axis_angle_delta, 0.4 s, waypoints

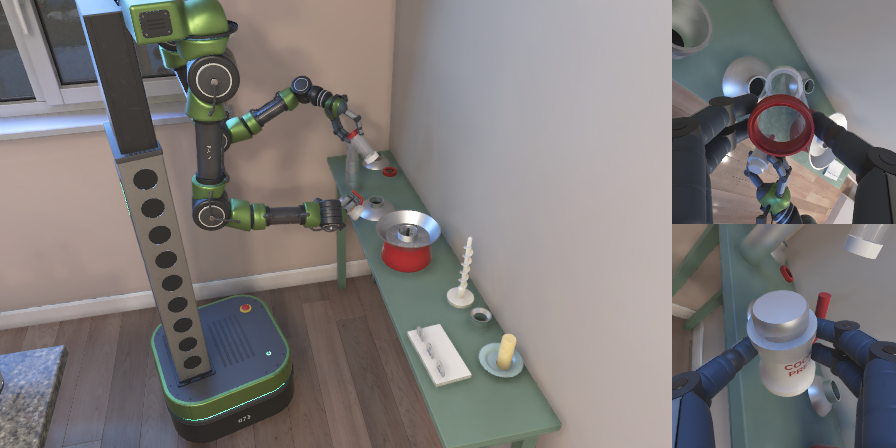R 489 -131 810, 77 59 -23, 47 -28 84, 39, tips 0 -28 145, 12 29 146, -12 28 146. L 598 26 988, 43 -46 -78, 34 -72 61, 40, tips 0 28 145, 12 -29 147, -12 -29 147. Base. Camera -201 -1447 1806, 36 73 -58, 89 -45 -1

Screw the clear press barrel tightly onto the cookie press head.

right position: 0.0 0.0 0.0; gripper: 2.5; thumb: 0.0 3.1 -1.1; index: 0.0 -2.7 -1.0; middle: 0.0 -2.6 -1.0
left position: -16.3 -3.9 -4.9; rotation: -0.46 -0.86 0.21 21.1; gripper: 2.6; thumb: 0.0 -2.0 -0.7; index: 0.0 1.8 -0.5; middle: 0.0 1.9 -0.5
